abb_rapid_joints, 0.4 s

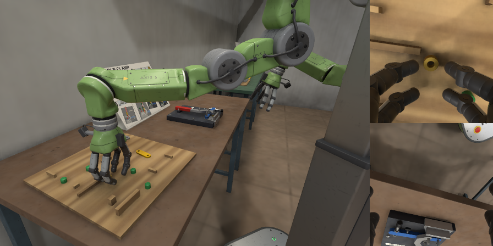R joints -5 -48 63 94 156 122 -8, 370 -97 111, 15 31 -94, -91 42 0, 126, tips 18 -74 147, 18 74 147, -18 74 147, -18 -74 147. L joints 77 -14 72 31 35 -109 93, 177 612 32, 0 0 -100, 71 -70 0, 28, tips 18 22 146, 18 -22 146, -18 -22 146, -18 22 146. Torso joints 799. Base. Camera -330 617 391, 84 -38 -39, -40 -91 1
T_ROB_R: MoveAbsJ [-4.9,-48.1,63.2,94.3,155.5,122.0,-8.2], vmax, fine, tool0;
T_ROB_R: g_MoveTo 126.1;
T_ROB_R: Set_thumb [18.4,-73.8,146.7];
T_ROB_R: Set_index [18.4,73.6,146.7];
T_ROB_R: Set_middle [-18.4,73.6,146.7];
T_ROB_R: Set_ring [-18.4,-73.7,146.7];
T_ROB_L: MoveAbsJ [76.8,-14.3,72.4,31.3,34.8,-108.5,93.5], vmax, fine, tool0;
T_ROB_L: g_MoveTo 27.5;
T_ROB_L: Set_thumb [18.2,21.8,146.4];
T_ROB_L: Set_index [18.4,-21.7,146.5];
T_ROB_L: Set_middle [-18.4,-21.7,146.1];
T_ROB_L: Set_ring [-18.4,21.9,146.3];
Set_torso [799.0];
Set_base [0.0,0.0,0.0];

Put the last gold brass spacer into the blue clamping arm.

T_ROB_L: MoveAbsJ [76.8,-13.8,71.1,31.1,34.1,-107.1,92.8], vmax, fine, tool0;
T_ROB_L: g_MoveTo 27.8;
T_ROB_L: Set_thumb [18.2,22.5,145.7];
T_ROB_L: Set_index [18.4,-22.1,146.4];
T_ROB_L: Set_middle [-18.4,-21.8,146.1];
T_ROB_L: Set_ring [-18.4,22.1,146.3];
Set_base [-0.1,0.0,0.0];
